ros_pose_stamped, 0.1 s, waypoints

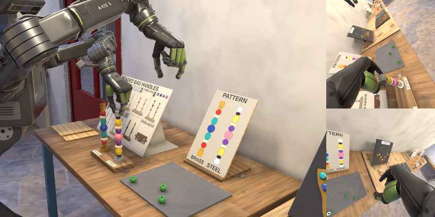R 519 -328 400, -1 0 -100, 92 -39 -1, 20, tips 15 22 125, 15 72 125, 6 43 73, -10 40 66, -21 39 59. L 380 -70 223, 1 1 -100, -69 73 0, 8, tips 15 -31 124, 16 -63 125, 6 -45 63, -10 -42 56, -22 -42 51. Base. Camera 365 -1178 547, 15 95 -27, 99 -16 2
right_pose: {position: {x: 0.5192, y: -0.3277, z: 0.3996}, orientation: {x: -0.833, y: -0.553, z: 0.003, w: 0.003}}
right_gripper: {position: 0.0201}
right_thumb: {thumb_x: 0.0150, thumb_y: 0.0224, thumb_z: 0.1247}
right_index: {index_x: 0.0150, index_y: 0.0720, index_z: 0.1253}
right_middle: {middle_x: 0.0059, middle_y: 0.0431, middle_z: 0.0734}
right_ring: {ring_x: -0.0101, ring_y: 0.0400, ring_z: 0.0659}
right_little: {little_x: -0.0212, little_y: 0.0390, little_z: 0.0594}
left_pose: {position: {x: 0.3801, y: -0.0705, z: 0.2226}, orientation: {x: -0.370, y: 0.929, z: 0.005, w: 0.007}}
left_gripper: {position: 0.0077}
left_thumb: {thumb_x: 0.0153, thumb_y: -0.0309, thumb_z: 0.1241}
left_index: {index_x: 0.0156, index_y: -0.0627, index_z: 0.1247}
left_middle: {middle_x: 0.0065, middle_y: -0.0446, middle_z: 0.0631}
left_ring: {ring_x: -0.0103, ring_y: -0.0423, ring_z: 0.0558}
left_little: {little_x: -0.0220, little_y: -0.0419, little_z: 0.0507}
base: {forward: 0.0000, left: 0.0000, turn_left: 0.000}

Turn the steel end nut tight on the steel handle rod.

right_pose: {position: {x: 0.5197, y: -0.3281, z: 0.3992}, orientation: {x: -0.833, y: -0.553, z: 0.003, w: 0.003}}
right_gripper: {position: 0.0208}
right_thumb: {thumb_x: 0.0152, thumb_y: 0.0223, thumb_z: 0.1243}
right_index: {index_x: 0.0152, index_y: 0.0719, index_z: 0.1249}
right_middle: {middle_x: 0.0058, middle_y: 0.0433, middle_z: 0.0738}
right_ring: {ring_x: -0.0101, ring_y: 0.0401, ring_z: 0.0660}
right_little: {little_x: -0.0209, little_y: 0.0390, little_z: 0.0595}
left_pose: {position: {x: 0.3809, y: -0.0723, z: 0.2226}, orientation: {x: -0.119, y: 0.993, z: -0.001, w: 0.005}}
left_gripper: {position: 0.0000}
left_thumb: {thumb_x: 0.0160, thumb_y: -0.0443, thumb_z: 0.1201}
left_index: {index_x: 0.0166, index_y: -0.0533, index_z: 0.1212}
left_middle: {middle_x: 0.0064, middle_y: -0.0436, middle_z: 0.0635}
left_ring: {ring_x: -0.0106, ring_y: -0.0425, ring_z: 0.0556}
left_little: {little_x: -0.0214, little_y: -0.0415, little_z: 0.0515}
base: {forward: 0.0001, left: -0.0001, turn_left: 0.000}
